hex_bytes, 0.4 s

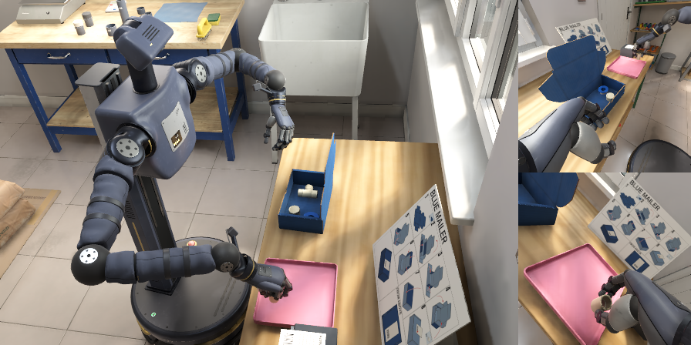R -59 1101 766, 0 100 0, 100 0 9, 21, tips 15 31 124, 24 67 125, 6 67 125, -10 42 56, -22 42 51. L -46 1021 1326, -44 85 -27, -65 -9 76, 32, tips 15 -23 124, 21 -70 125, 4 -71 126, -12 -71 122, -27 -73 109. Base. Camera 1961, -6 65 75, 100 9 0

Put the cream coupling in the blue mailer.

CA89E17267F97F8914EE2800800800800800800800800800800800800800800800800800800800800800AA4800800800800800800800800800800800800800800800800800800
